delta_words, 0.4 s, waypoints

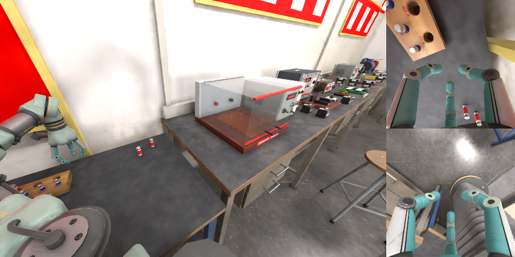R 413 355 80, 0 100 -1, -66 0 -75, 50, tips 0 -33 146, 29 16 147, -28 17 147. L -538 412 456, 0 100 -1, -64 0 76, 38, tips 0 27 146, 23 -13 146, -23 -14 147. Base. Head 40 30. Camera 1312, 0 51 86, 100 0 0

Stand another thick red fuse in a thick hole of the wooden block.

R left 3 up 3 near 6 tipaway 0 open 1t500500500i500500499m499500499 L left 4 up 2 near 6 tipaway 0 close 1t500501500i500500500m500500500 B514498500
